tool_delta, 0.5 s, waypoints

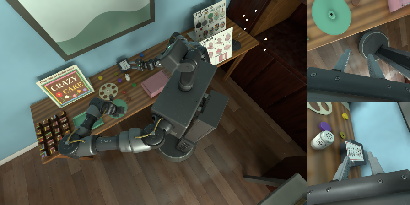R -274 1073 879, -89 34 31, -22 -90 37, 44. L -299 973 361, 13 97 22, 99 -13 -3, 45. Base. Camera 1219, -5 91 41, 100 6 0

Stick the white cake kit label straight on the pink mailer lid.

R494467559499500500500 L500500500 B500500500
